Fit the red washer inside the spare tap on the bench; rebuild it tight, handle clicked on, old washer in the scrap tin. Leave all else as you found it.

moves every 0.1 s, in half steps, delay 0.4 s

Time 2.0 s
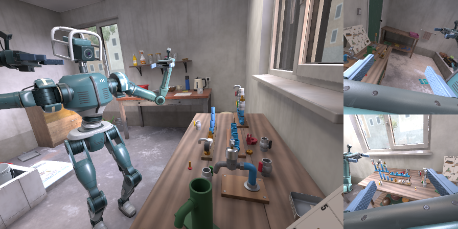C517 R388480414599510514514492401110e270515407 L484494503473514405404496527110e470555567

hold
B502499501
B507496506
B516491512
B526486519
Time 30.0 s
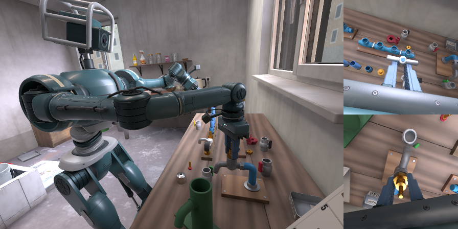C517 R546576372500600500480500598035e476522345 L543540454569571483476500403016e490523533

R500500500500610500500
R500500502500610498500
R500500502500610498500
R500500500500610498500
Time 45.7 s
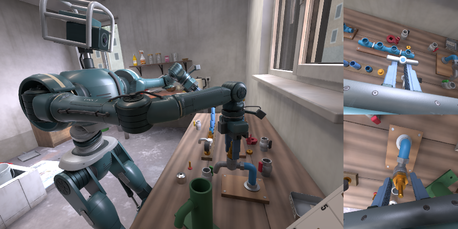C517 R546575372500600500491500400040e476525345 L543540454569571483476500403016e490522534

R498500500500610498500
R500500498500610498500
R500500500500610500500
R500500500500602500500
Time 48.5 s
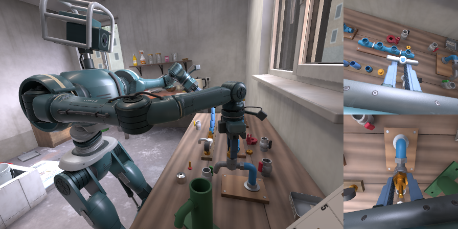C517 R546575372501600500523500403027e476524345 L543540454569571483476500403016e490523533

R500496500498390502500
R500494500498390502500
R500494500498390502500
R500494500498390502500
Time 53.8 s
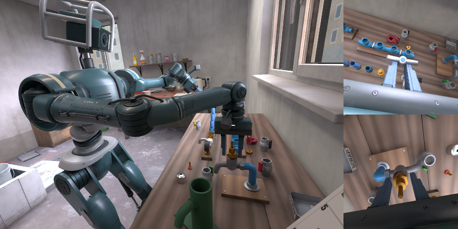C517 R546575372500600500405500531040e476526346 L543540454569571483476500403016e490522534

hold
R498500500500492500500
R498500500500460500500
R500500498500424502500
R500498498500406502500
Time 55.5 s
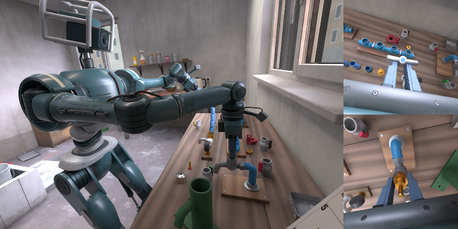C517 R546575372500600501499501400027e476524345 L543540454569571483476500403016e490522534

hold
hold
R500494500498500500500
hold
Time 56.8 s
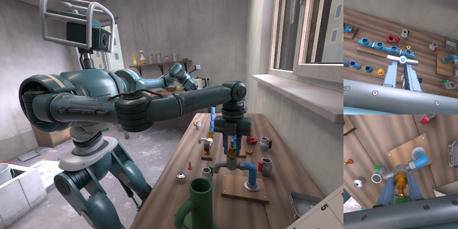C517 R546575372500600500594500465027e476523345 L543540454569571483476500403016e490523533

R500494500498444502500
hold
hold
hold
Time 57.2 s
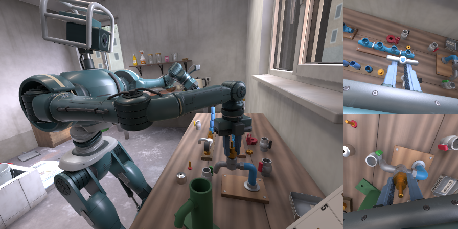C517 R546575372501600500595499531027e476523345 L543540454569571483476500403016e490523533

R500494500498462502500
R500494500498424502500
R500494500498408502500
R500494500498406502500
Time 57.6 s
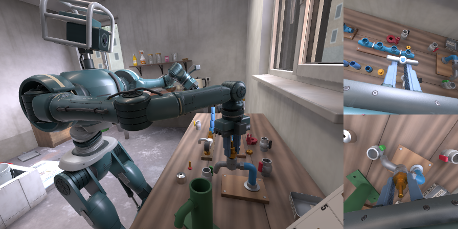C517 R546575372501600500592499540027e476522345 L543540454569571483476500403016e490523533

R500494500498406502500
R500494500499406504500
R500494500498406502500
R500494500498412502500
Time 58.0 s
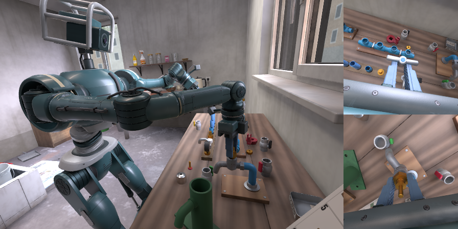C517 R546575372501600500552499585027e476522344 L543540454569571483476500403016e490523533

R500494500498444502500
R500494500498478500500
hold
hold
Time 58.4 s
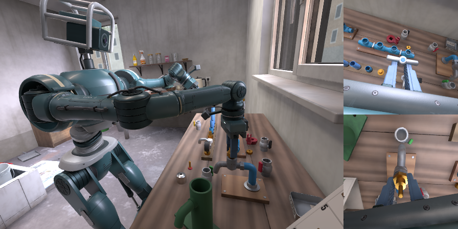C517 R546575372500600501482500598027e476521344 L543540454569571483476500403016e490523533

R500498500498500500513
R500500500498508500500
R498502500498546500500
R498504500498586500500
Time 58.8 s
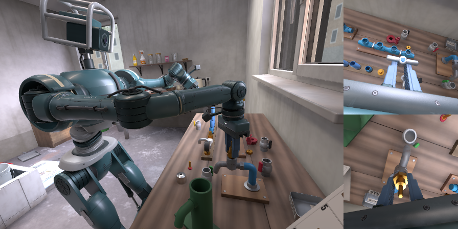C517 R546575372500600500478500598027e476521344 L543540454569571483476500403016e490523533

R498504500500606500500
R500502500500608498500
R500500500500610498500
R500500500500610498500
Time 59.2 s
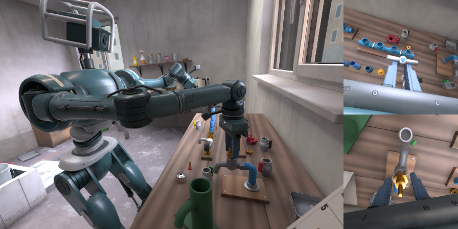C517 R546575372500600499520501598040e476521345 L543540454569571483476500403016e490523533

R500500500500610500500
R500500500500610500500e499512504
R500500502500610498500
R500502500500610498500
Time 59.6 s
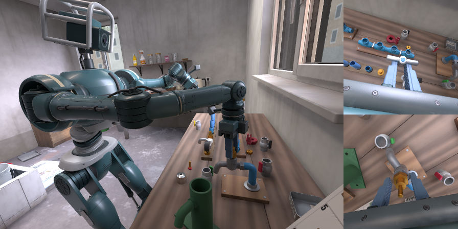C517 R546575372500600499578500562040e476522345 L543540454569571483476500403016e490523533

R502500500500608498500
R502500500500610498500
R500500500500610498500
R500500500500610498500
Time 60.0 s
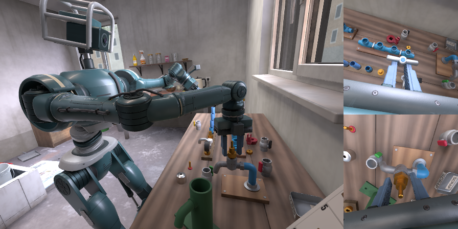C517 R546575372500600500597500476040e476523346 L543540454569571483476500403016e490523533

R500500498500610498500
R500500498500610498500
R500500498500610500500
R500500500500610500500
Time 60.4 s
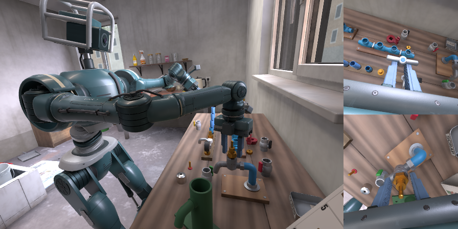C517 R546575372500600500559500419040e476524346 L543540454569571483476500403016e490523533

R500500502500608498500
R500500500498608498500
R500498498500610498500
R498498500500610498500
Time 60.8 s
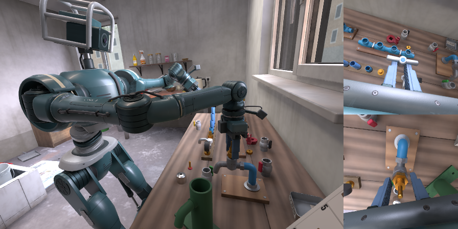C517 R546575372500600500482500402040e476524346 L543540454569571483476500403016e490523533

R498500500500610498500
R498500500500610500500
R500500500500610500500
R500502500500602500500
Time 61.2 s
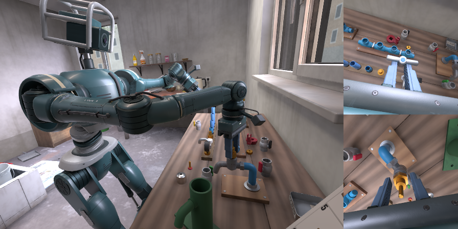C517 R546575372500600500417500444040e476525345 L543540454569571483476500403016e490523533

R500502500500566498500
hold
hold
hold
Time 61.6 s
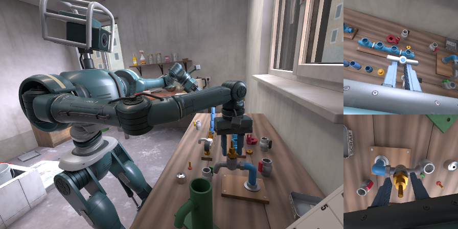C517 R546575372500600500402500519040e476526346 L543540454569571483476500403016e490523533

R500500500500500502460
hold
hold
hold
hold
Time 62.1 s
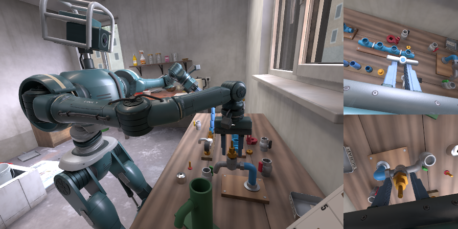C517 R546575372500600500405500530040e476526346 L543540454569571483476500403016e490523533

hold
R500498500500478500500
R500498500500442500500
R500496500500416500500
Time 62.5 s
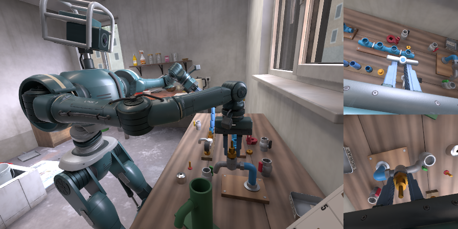C517 R546575372499600500405499530027e476526346 L543540454569571483476500403016e490523533

R500496500500406500500
R500496500500404502500
R500494500500406502500
R500494500500406502500
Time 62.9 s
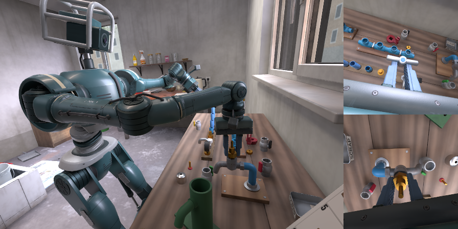C517 R546575372500600500400500495027e476525346 L543541454569571483476500403016e490523533

R500494500500406502500
R500492500501406504500
R500492500499404504500
R500492500498426502500
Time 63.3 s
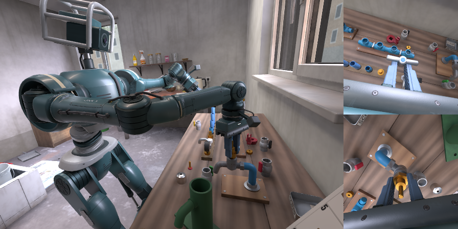C517 R546575372501600500427500432027e476525345 L543541454569571483476500403016e490523533

R500492500498464502500
hold
hold
R500492500498462502500
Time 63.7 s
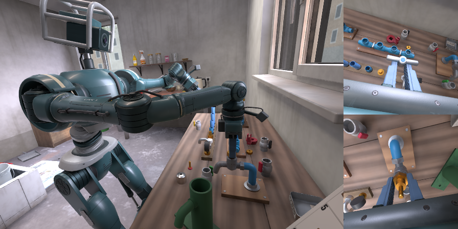C517 R546575372500600500485500401027e476524345 L543540454569571483476500403016e490523533

R500492500498422502500
R500492500498406502500
R500492500498406502500
R498500500500406502500
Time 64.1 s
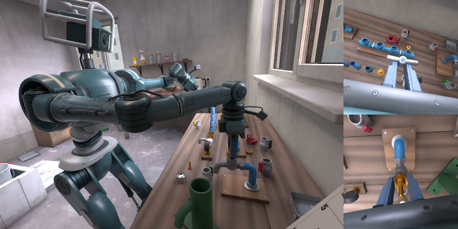C517 R546575372500600500505500400027e476524345 L543540454569571483476500403016e490523533

R498500500500406502500
R498500500500406502500
R500498502502404502500
R500498500502404502500e498506498
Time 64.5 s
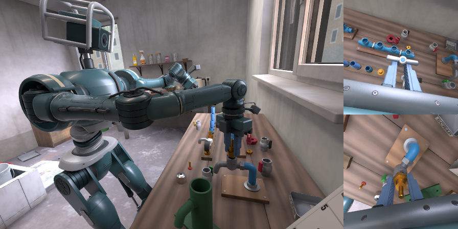C517 R546574372500600499561500421027e476522346 L543540454569571483476500403016e490523533

R500500500500412500500
R498500500500444500500
R500498500
hold
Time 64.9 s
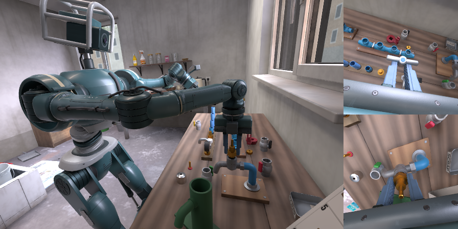C517 R546574372500600500598500479027e476522346 L543541454569571483476500403016e490523533

hold
R500488500
R498474500
R496456501
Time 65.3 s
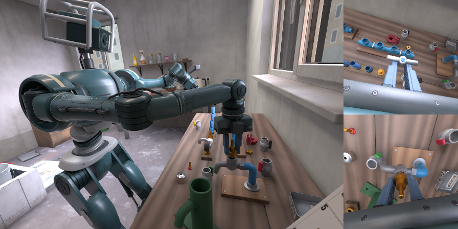C517 R546574372500600500600500504027e476523345 L543540454569571483476500403016e490523533

R489444498
R471450496500504500500
R450466495500506500500
R426488492500510502500
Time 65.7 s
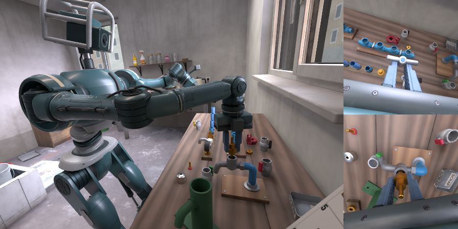C517 R546569372500600500600500503027e476520345 L543540454569571483476500403016e490523533

R408502490500512502500
R397510490500514502500
R394510491500514502500
R395514490500514502500
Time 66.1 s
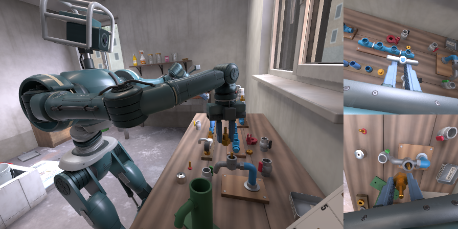C517 R536561371500600500600500499027e472518334 L543540454569571483475500403016e490523534

R395520490500514502500
R399530489500514502500
R404540491500514502500
R414556492500514502500
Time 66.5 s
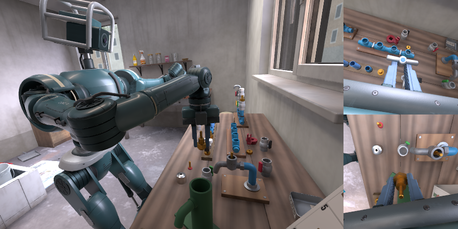C517 R512564368500600499599500488027e461522318 L543540454569571483475500403016e490523534

R429570493500514500500
R452586496500512500500
R475594497500512502500
R489598498500512502500
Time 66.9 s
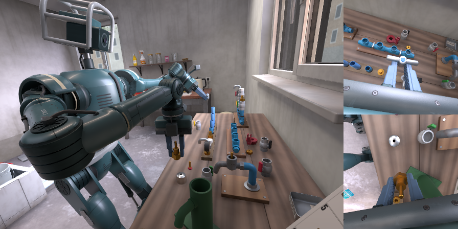C517 R494572367500600499598500479027e450528307 L543540454569571483476500403016e490523534

R498594498500510500500
R500574500
R500552500
R500534500
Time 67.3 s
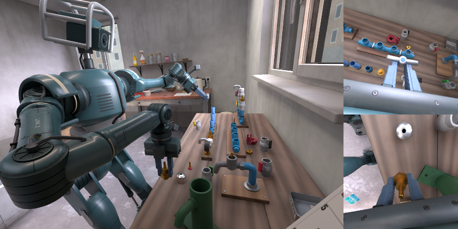C517 R488591366499600499595501470027e444537305 L543540454569571483476500403016e490523533

R500524500
R500516500
R500512500
R500506500
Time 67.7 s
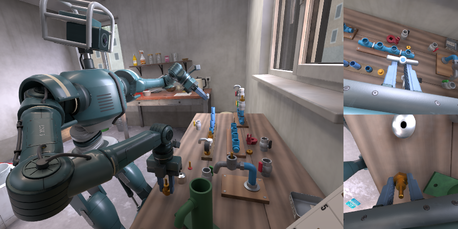C517 R488604366499600499595500468027e442543306 L543540454569571483476500403016e490523533

hold
R498504500
hold
R498504500500500500514
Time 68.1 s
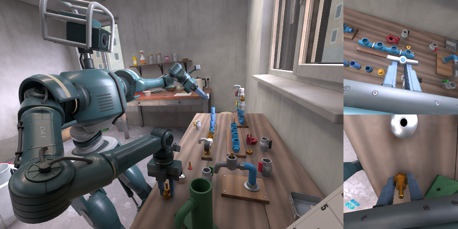C517 R488606366500600500595500468027e442544307 L543540454569571483476500403016e490523533

R500502498
R502496498
hold
R500494500
R500486500
R500472500
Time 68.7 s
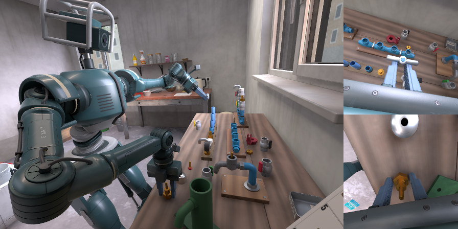C517 R488607366500600500595500468041e442544307 L543541454569571483476500403016e490523533

R500446500
R502422500500502500500
R506416501502510498500
R509422502501518494500
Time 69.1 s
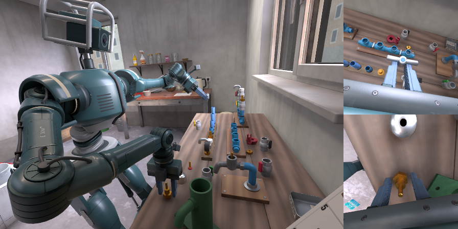C517 R488604366500600500595500468041e442543306 L543540454569571483476500403016e490523533

R515428503500526492500
R523432503502532489500
R534436505504534489500
R542440505504536489500
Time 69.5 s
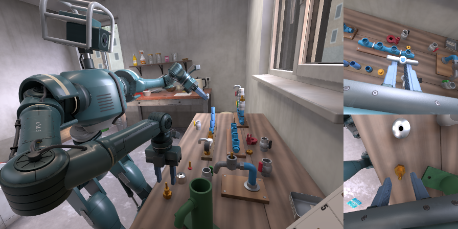C517 R488589366501600500593499463041e443536305 L543540454569571483476500403016e490523533

R554448504503536487500
R561458507503536487500
R569468507505536487500
R573478506508536488500
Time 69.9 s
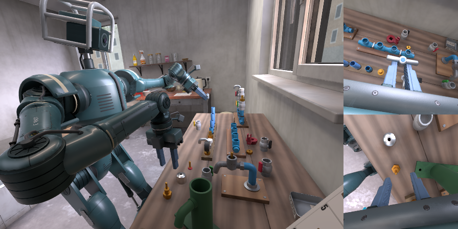C517 R494574366509600501582493443041e447531306 L543540454569571483476500403016e490523533

R575486508508534488500e528492523
R575492508507534486500e528492525
R575496508507534486500
R575498508510534488500
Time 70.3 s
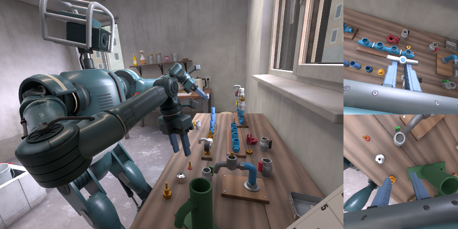C517 R507566368518598500563489423041e453529310 L543540454569571483476500403016e490523533

R574500508512534487500
R571504507512532487500
R569512505510532488500
R565520506510530488500
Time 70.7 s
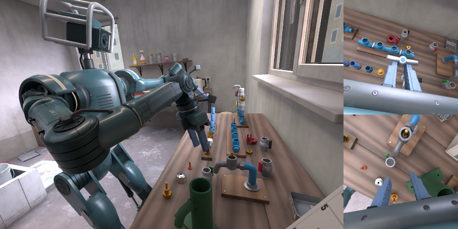C517 R524564369527596500540489409041e459528317 L543540454569571483476500403016e490523533

R555530506510526490500
R542540505508520492500
R525540503505512495500
R511532502
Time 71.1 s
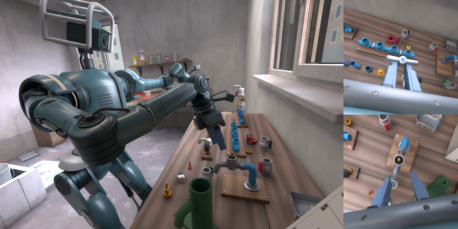C517 R539566371535594501516495401041e464530323 L543540454569571483476500403016e490523533

R502518500
hold
hold
hold
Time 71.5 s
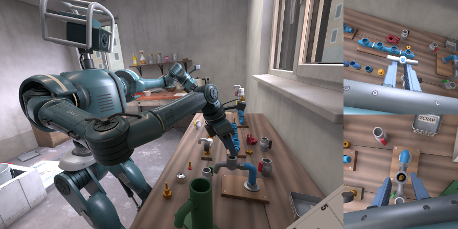C517 R547573372539592501503500400041e466534326 L543540454569571483476500403016e490523533

hold
R500500500500500500460
hold
R500502500
hold
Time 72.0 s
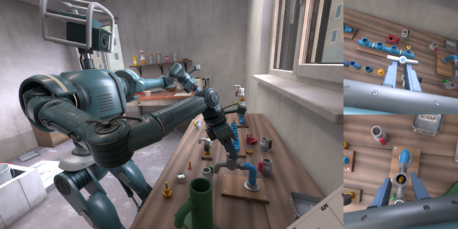C517 R547575372539592501503500400041e466534326 L543540454569571483476500403016e490523533

hold
hold
hold
hold
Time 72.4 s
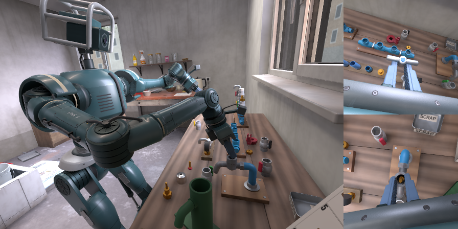C517 R547575372539592501503500400008e466534326 L543540454569571483476500403016e490523533

R500492500
R500480500
R500468500500502498500
R500462498500504498500
R503464495500510498500
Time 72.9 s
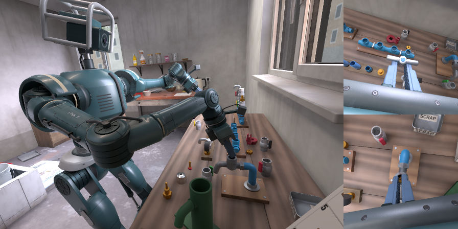C517 R547575372539592501503500400006e466534326 L543540454569571483476500403016e490523533

R508472488502520498500
R512482481501528494500
R517492474498534492500
R520502469498536492500
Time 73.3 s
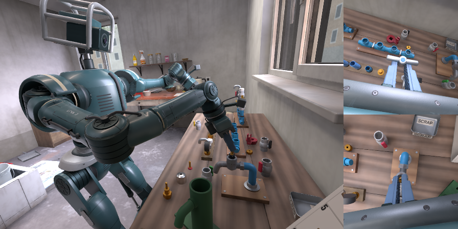C517 R547567371540592499500499400006e466531326 L543540454569571483476500403016e490523533

R521508467498538492500
R519512467498536492500
R516512472497534495500
R513512477497526495500
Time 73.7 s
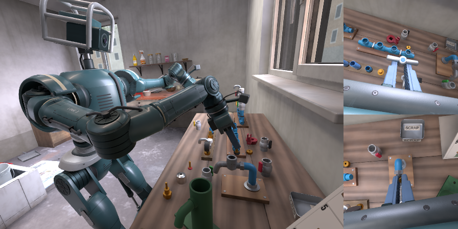C517 R550565366543590489476500403006e467529328 L543540454569571483476500403016e490523533

R510508481497518497500
R505506487500510498500
R503502495
hold
